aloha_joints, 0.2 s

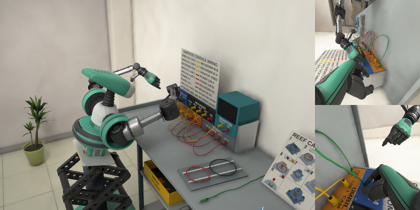R joints 128 16 -104 81 90 -35 -33, 662 109 132, 70 0 -71, -1 100 -2, 0, tips 18 37 124, 17 54 125, 7 45 67, -10 41 59, -22 41 53. L joints 123 79 -88 97 128 -60 -98, 594 312 174, 73 -8 -68, 11 99 0, 13, tips 15 -27 124, 15 -67 125, 6 -43 74, -10 -41 66, -21 -39 59. Torso joints 128. Base. Camera -301 -1409 948, 41 80 -43, 89 -46 0
[2.145, 1.382, -1.535, 1.694, 2.232, -1.042, -1.715, 0.14, 0.015, -0.027, 0.124, 0.015, -0.067, 0.125, 0.006, -0.043, 0.074, -0.010, -0.041, 0.066, -0.021, -0.039, 0.059, 2.242, 0.273, -1.808, 1.414, 1.579, -0.603, -0.573, 0.00, 0.018, 0.037, 0.124, 0.017, 0.054, 0.125, 0.007, 0.045, 0.067, -0.010, 0.041, 0.059, -0.022, 0.041, 0.053, 0.128, 0.000, 0.000, 0.000]

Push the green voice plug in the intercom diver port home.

[2.145, 1.381, -1.535, 1.693, 2.232, -1.042, -1.715, 0.14, 0.015, -0.027, 0.125, 0.015, -0.067, 0.125, 0.006, -0.044, 0.074, -0.010, -0.040, 0.066, -0.021, -0.040, 0.058, 2.254, 0.271, -1.825, 1.417, 1.574, -0.592, -0.556, 0.12, 0.015, 0.028, 0.124, 0.015, 0.066, 0.125, 0.007, 0.044, 0.072, -0.010, 0.041, 0.062, -0.022, 0.040, 0.056, 0.128, 0.000, 0.000, 0.000]
